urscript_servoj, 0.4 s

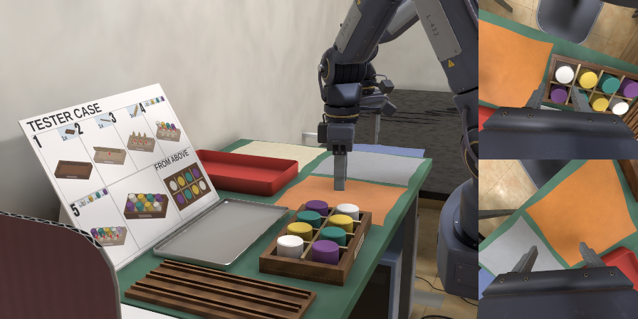R joints -11 25 -6 110 -23 50 49, 422 -195 114, -1 0 -100, 46 89 0, 84. L joints -30 32 -4 114 -22 46 61, 374 55 102, -1 0 -100, -29 96 0, 51. Torso joints 494. Base. Camera -7 1102 472, 48 -83 -28, -87 -50 -2
servoj([-0.1906, 0.4405, -0.1036, 1.9187, -0.4048, 0.8657, 0.8496]) # right
rq_move(60) # right
servoj([-0.5309, 0.5660, -0.0616, 1.9863, -0.3834, 0.7973, 1.0694]) # left
rq_move(136) # left
set_torso([0.494])
set_base([0.000, 0.000, 0.0000])

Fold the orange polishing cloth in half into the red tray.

servoj([-0.1985, 0.4494, -0.1547, 1.9176, -0.3875, 0.8334, 0.9921]) # right
rq_move(79) # right
servoj([-0.4698, 0.5843, 0.0114, 1.9532, -0.4274, 0.8181, 0.8062]) # left
rq_move(143) # left
set_base([0.000, 0.000, -0.0001])
